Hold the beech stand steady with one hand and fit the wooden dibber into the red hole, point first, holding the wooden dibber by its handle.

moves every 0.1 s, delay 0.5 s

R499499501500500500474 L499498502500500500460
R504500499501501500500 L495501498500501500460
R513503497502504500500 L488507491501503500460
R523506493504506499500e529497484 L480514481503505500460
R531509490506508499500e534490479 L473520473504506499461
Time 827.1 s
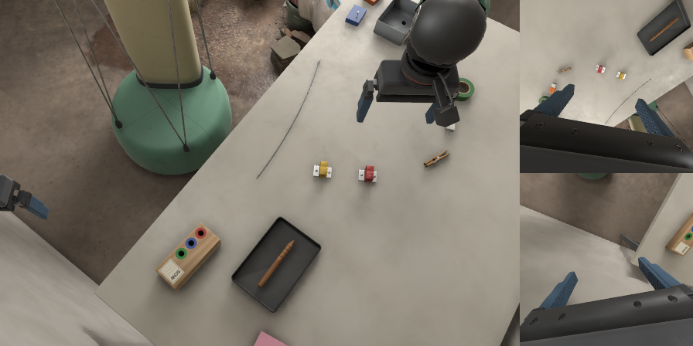C567 R391678306500600500600500498110e287643376 L562656343500600500400500502110e597594465

R535509488507509499500 L467522468504507499500
R536510488506509499500 L466522467504508499500
R535510490506509499500 L466522469503508499500e469539450
R535509490506508498500 L466521470503508499500e474522452
R536510490506508498500 L467522470503507499500e472519452
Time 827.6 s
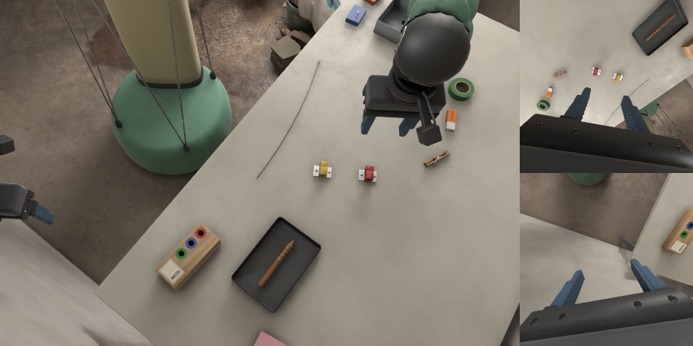C567 R398680304501600505600500492084e292643373 L556660337500600503400499507046e593609459

R535511490505509498500 L470522470503507499500e468522454
R535512490505509498500 L469524470503507499500e469515454
R535513489506509497500 L469524470503507498500e470508453
R535514489506510497500 L470524470503508498500e467511455
R535515490506510497500 L469526470504509498500e461515456
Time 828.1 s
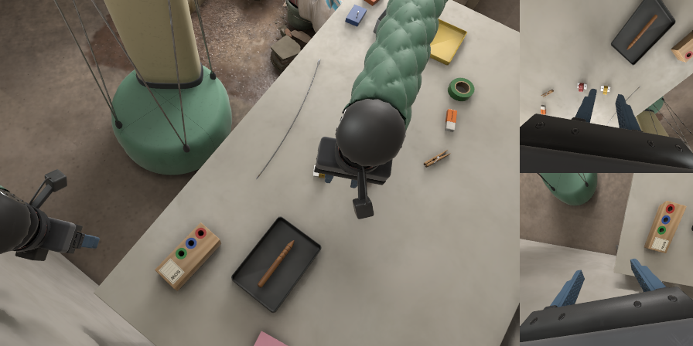C567 R418687297504598517597500476084e313643366 L538674318502599511402500521035e579631435

R534517491506510496500 L469527470504509498500
R531518492506511496500 L470527471504509498500
R527519494506512496500 L472529474504509498500
R524519495506512495500 L474532475504511497500
R517518497505510495500 L480531480504511496500
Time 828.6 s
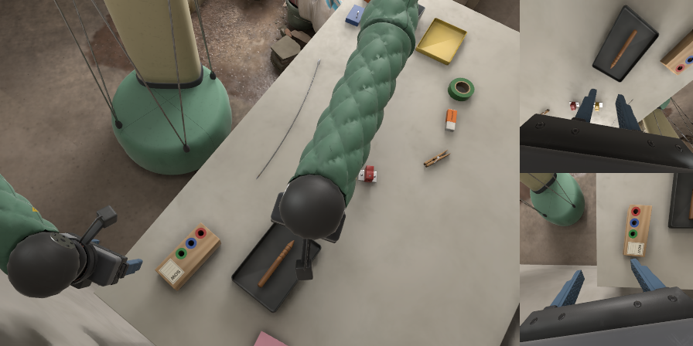C567 R439696290513595529591501457084e340644363 L521690300507598519407500537035e561639409

R511517500504509495500 L485529486504511497500
R505511502503507496500 L492521493503508497500
R501506502502504498500 L496512498501506498500
R501501502501502499500 L499505501500503499500
hold
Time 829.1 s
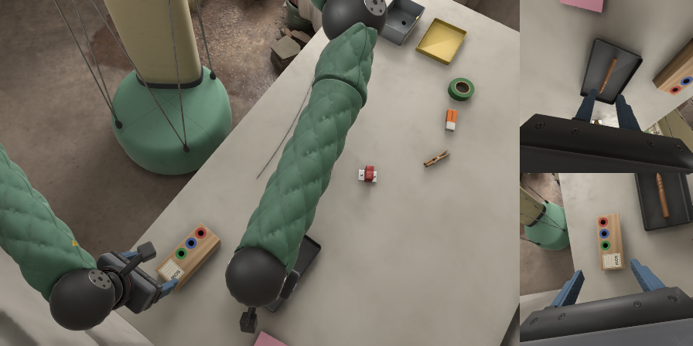C567 R453706285526590536581501441084e356644364 L508705286514596525414499552035e545643394

L499499501500500500500
hold
hold
R499498501
hold
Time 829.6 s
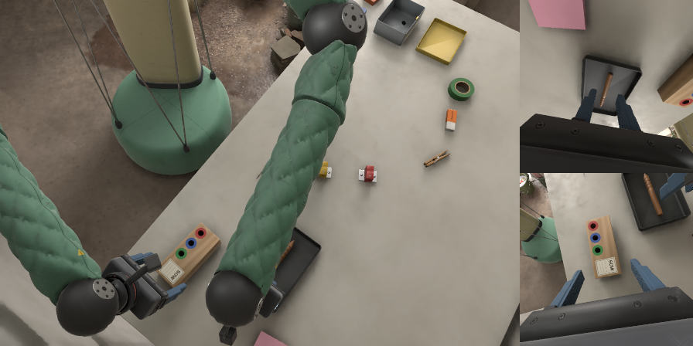C567 R456711286533587538575500434084e360646366 L505714283521594527421500561035e536645388

hold
hold
hold
hold
L498496502
hold
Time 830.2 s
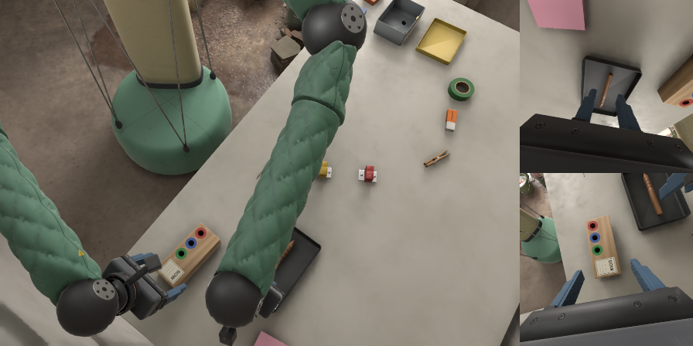C567 R456712285533587538575500434084e361646366 L505714283521594527421500561035e536645387

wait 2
R499506504 L500506504
R499516506 L501515507
R500522507 L503522509
R501522506499501500500 L504522509
R501520506 L504520509500501500500
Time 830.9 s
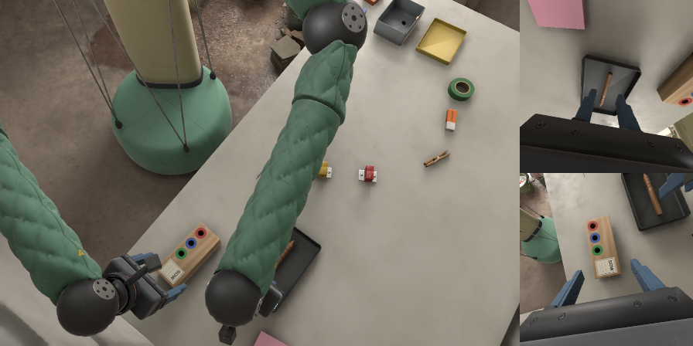C567 R456711285533587538575500434084e360646366 L505714283521594527421500561035e536645387

R500516505 L503515506
R499509503 L501509504
R499504502 L500505503
R499500502
hold
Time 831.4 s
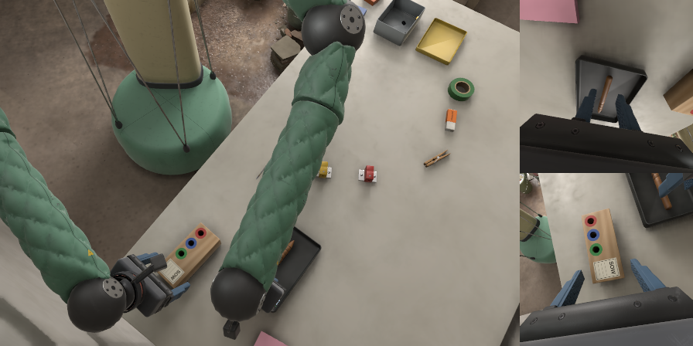C567 R456720287533587537575500434084e362648368 L506722286521594527421500561035e536648390

hold
hold
R499498502500500500460 L499499502500500500464
R499498502500500500460 L499501502
R499497502500500500460
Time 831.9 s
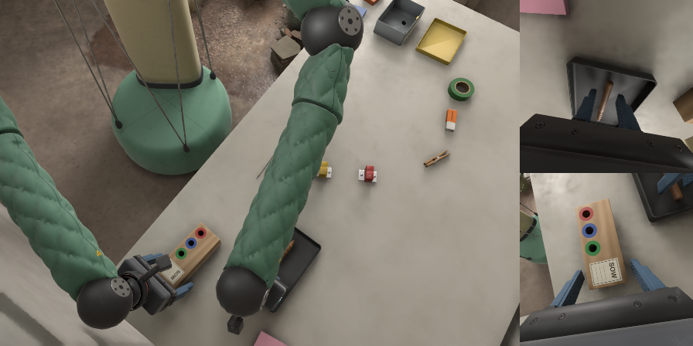C567 R457726288533587537575500434084e364650369 L507728287521594527421500562035e536650391

R499497502500500500460
R499497502500500499460
R499497502500500499490
R499497501500500500490
R499497501500500500490 L499496501
R499497502 L498486501
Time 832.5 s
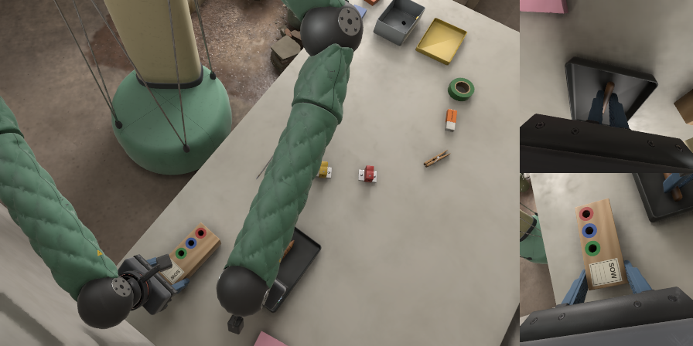C567 R457726288533587537575500434060e365650369 L507729288521594527421500562011e536650391

L497475502499499500500e501492494
L494467504495499503500
R498497502 L490464506490498508500
L487465507487497510500
R499497502 L485469508486497511500
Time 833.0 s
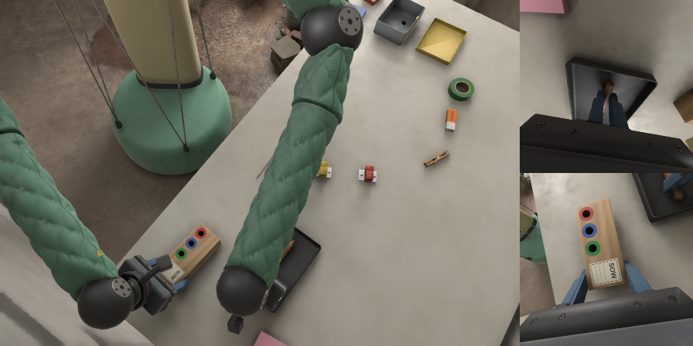C567 R457726288533587537575500434060e365649369 L507728288521594527421500562010e536650391

L482474510486497511500
L481476511486497511500
R498497501 L480478512485497511500
L479480512485497510500
L479483513485497510500
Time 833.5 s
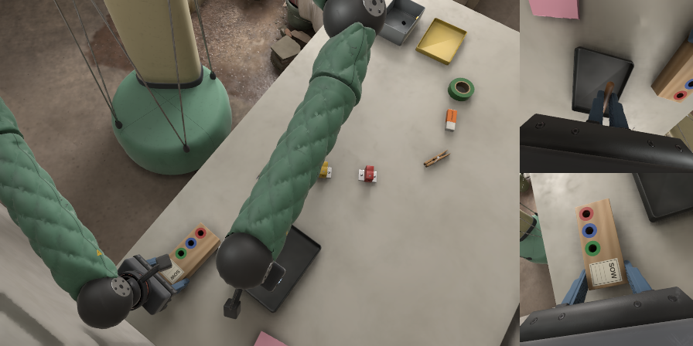C567 R457726288533587537575500434060e364650369 L503711290510599512419501559010e546647398

L479485513485497510500
L480487513485497510500
L479488513485498509500
L480489513484498509500
L480491512484497509500
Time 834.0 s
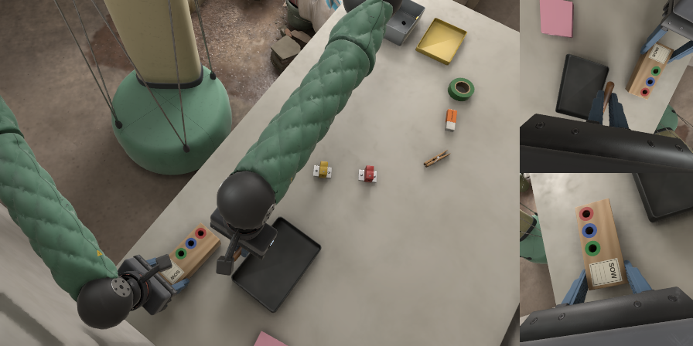C567 R457726288533587537575500434060e364650369 L491699296489598482416501554010e559650417

L481493512484497509500
L483493511484497509500
L484494510484497509500
L485496509483497508500
L487497508483497508500
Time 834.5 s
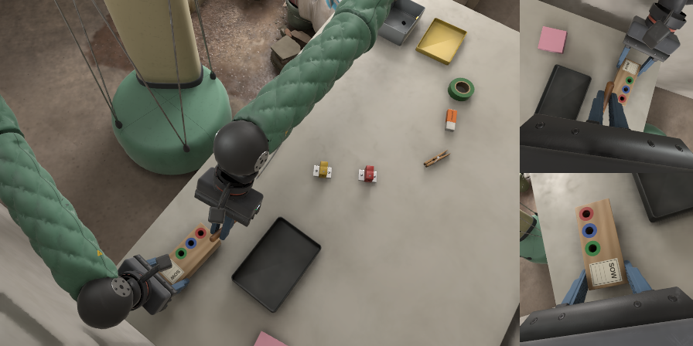C567 R457726288533587537575500434060e365650369 L481694302475586455413501549010e565653432

L489498507483497508500
L491500505484497508500
L492501504484497508500
L494500503486498506500
L496501502488498504500
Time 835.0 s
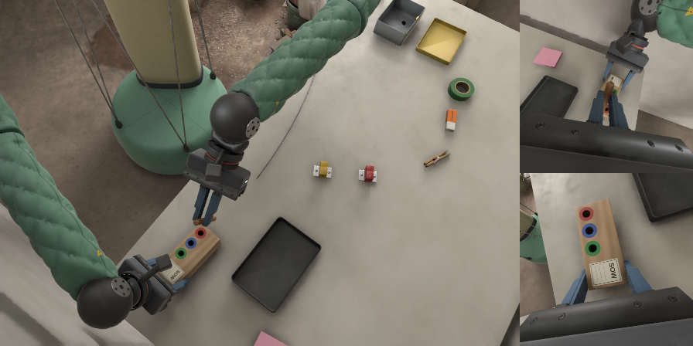C567 R457726288533587537575500434060e365649369 L474692307467566433410501544010e565660445

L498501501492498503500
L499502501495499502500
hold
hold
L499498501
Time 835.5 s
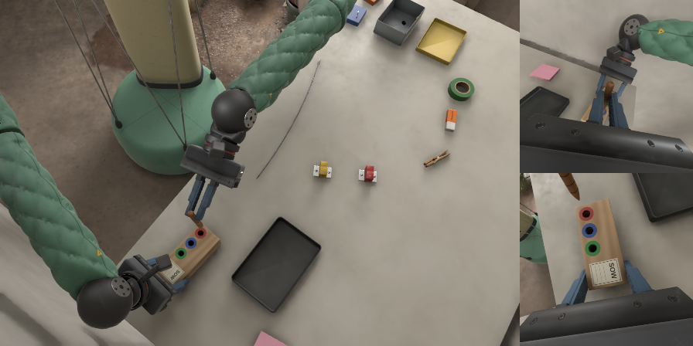C567 R457726288533587537575500434060e365649369 L470692308463541416409500540010e557673462

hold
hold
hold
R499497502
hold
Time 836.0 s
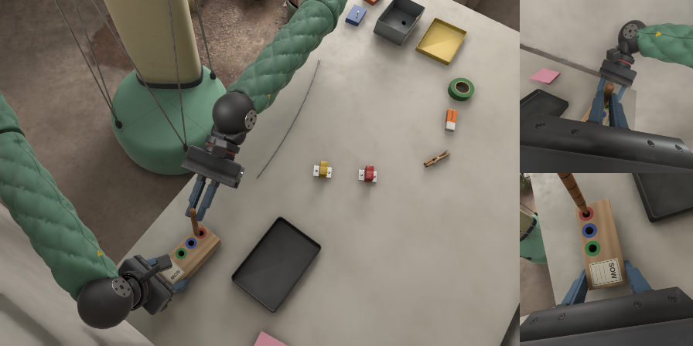C567 R457726288533587537575500434060e365649369 L470693308463535414408501539010e552678466

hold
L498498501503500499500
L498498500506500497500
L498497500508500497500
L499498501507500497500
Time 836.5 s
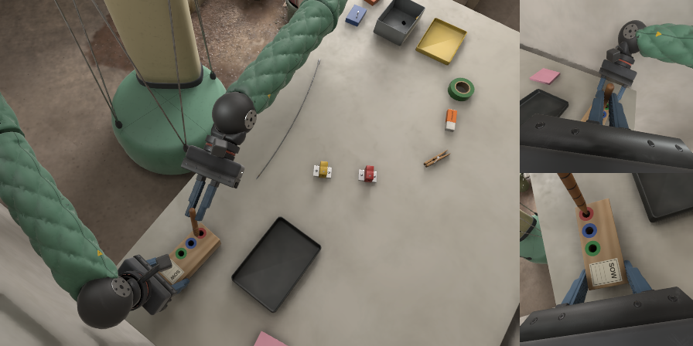C567 R457726288533587537575500434060e365649369 L470693308463535414408501539010e552678466

L499498501505500498500e508489483
L498499501504500498500
hold
hold
L499498502
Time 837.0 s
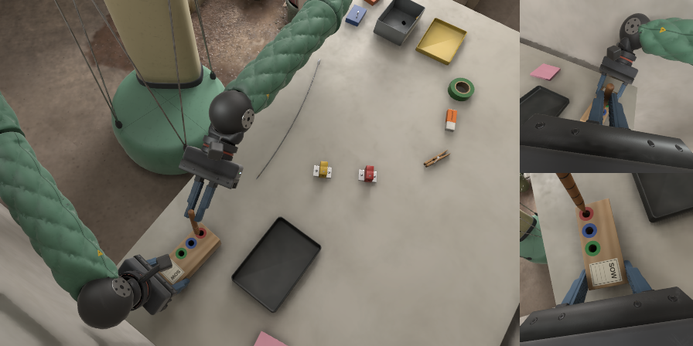C567 R457726288533587537575500434060e365649369 L470693308465544417408500539010e555675461

hold
hold
hold
hold
hold
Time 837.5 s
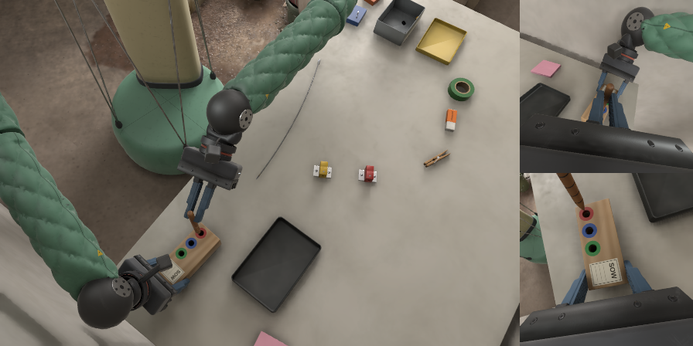C567 R457726288533587537575500434060e365649369 L470693308466548419408500539010e557673459

hold
L499501501502500499500
L500504502504500499500
L500505502503500499500
L499504501
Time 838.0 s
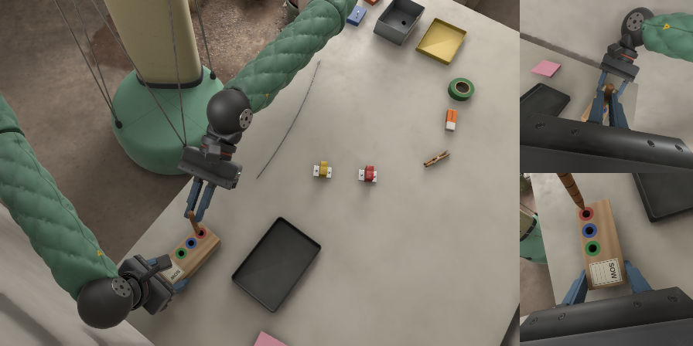C567 R457726288533587537575500434060e365649369 L470693308466548419408500539010e557673459

L499502501
L499501501
hold
hold
hold
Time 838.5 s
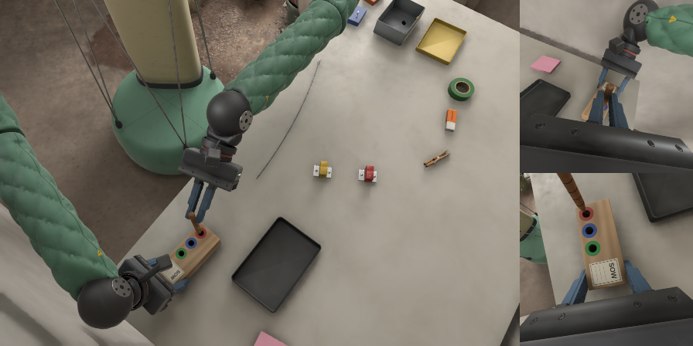C567 R457726288533587537575500434060e365649369 L470696308466551421408500539010e557672458

hold
hold
hold
L500500502501500499500
L500502502503500498500
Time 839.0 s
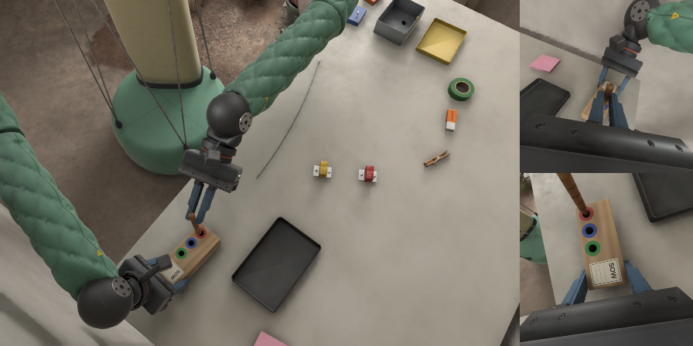C567 R457726288533587537575500434060e365649369 L470696308466551421408500539010e557672458

L500505502
L499507501
L499509502501500500500
L499508502
L499508501
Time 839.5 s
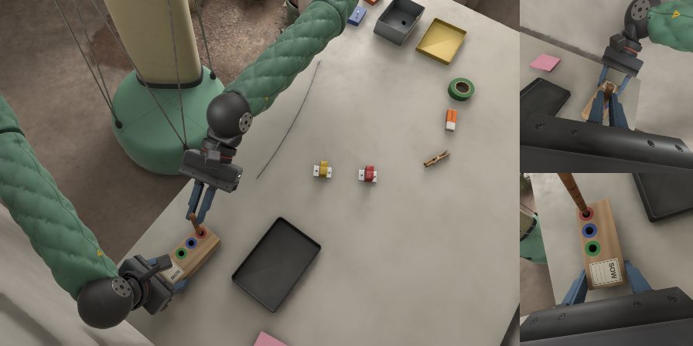C567 R457726288533587537575500434060e365649369 L470697308467553422408500539010e557672457

L498508501
L499506501
L499504501
hold
hold
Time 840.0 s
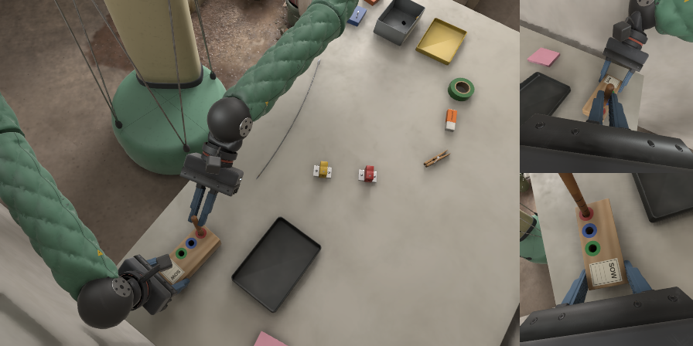C567 R457726288533587537575500434060e365649369 L471702308467554423408500539010e556673458

hold
hold
hold
R499497502500500500524 L499499501500500500525
hold
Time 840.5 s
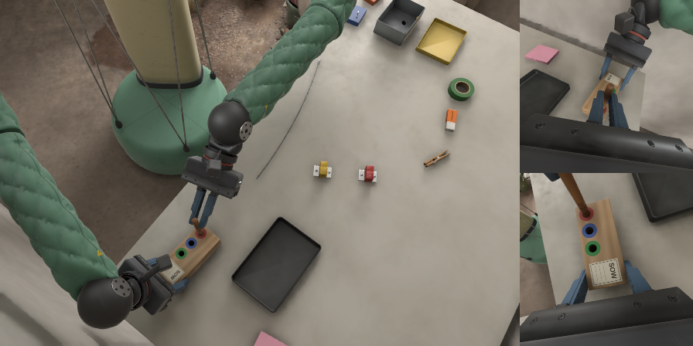C567 R457726288533587537575500434060e365649369 L470705308467554423408500539010e556673458

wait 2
R498498501
hold
R498494501 L500496505
R497488501 L502492510
R496479499e508492497 L505485517
R495469497 L509478524
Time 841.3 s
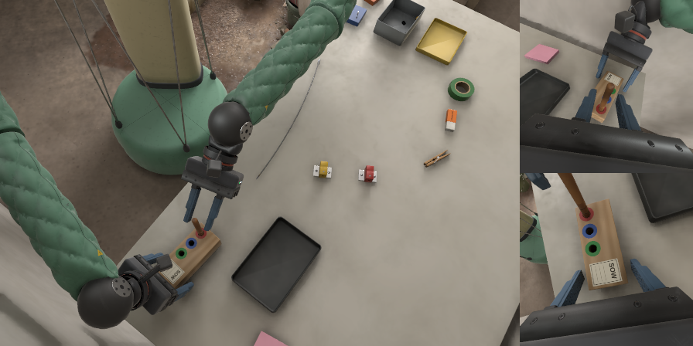C567 R457726288533587537575500434084e365649369 L471705308467554423408500539035e556673458

R495463497 L510472526
R495462497 L509470525
R496465498 L508469521
R496467498 L506471518
R496471498 L505474514
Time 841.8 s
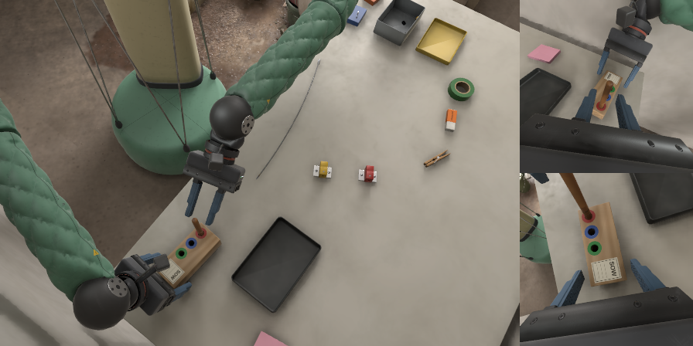C567 R456722288533587537575500434084e363649368 L472702312467554423408500539035e558672461

R497476499 L503477511
R498484501 L501483507
R499492502 L499493504
L499497502
hold
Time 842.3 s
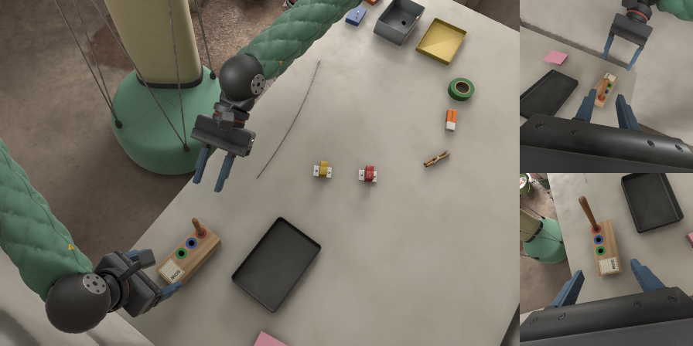C567 R454702285533587537575500434084e356644364 L477686325467554423408500539035e570659469

hold
hold
hold
R498496502
R497496503
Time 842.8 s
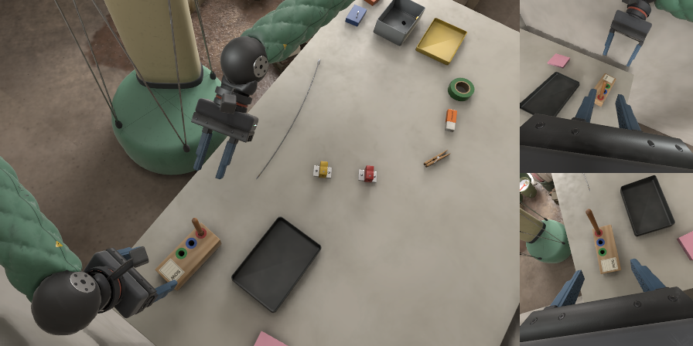C567 R454697285533587537575500434084e355643364 L478680327467554423408500539035e572657470

hold
hold
hold
hold
hold
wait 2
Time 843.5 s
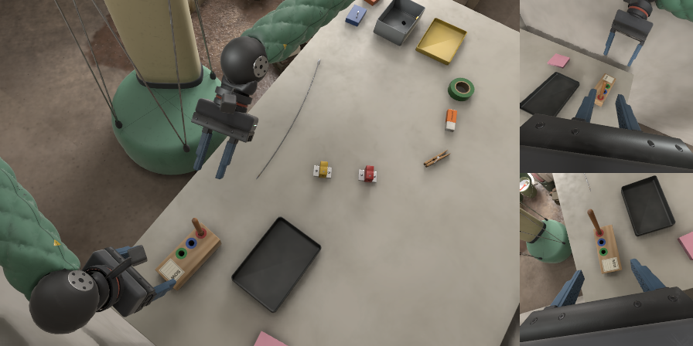C567 R453697285533587537575500434084e354644364 L478680327467554423408500539035e572657470

hold
hold
hold
hold
hold
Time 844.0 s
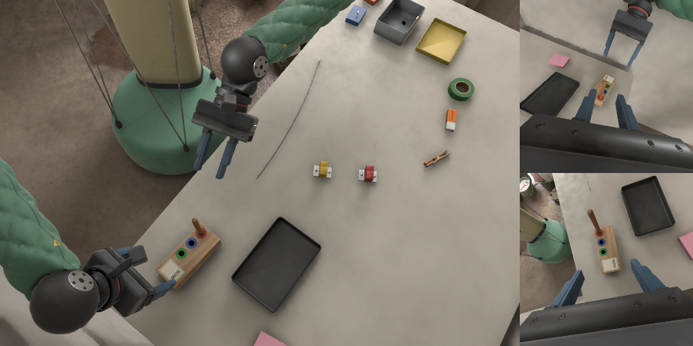C567 R453697285533587537575500434084e354644364 L478680327467554423408500539035e572657470

hold
hold
hold
hold
hold
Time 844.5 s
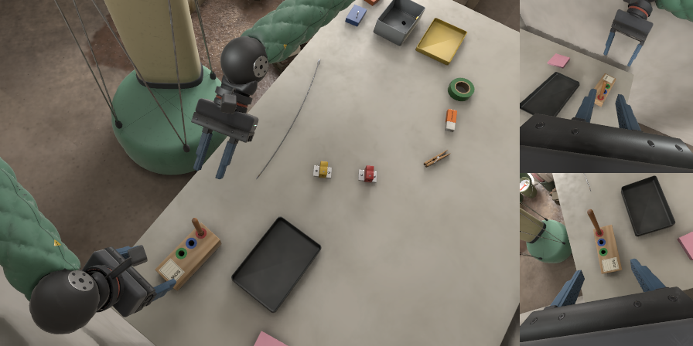C567 R453697285533587537575500434084e354644364 L478680327467554423408500539035e572657470

done
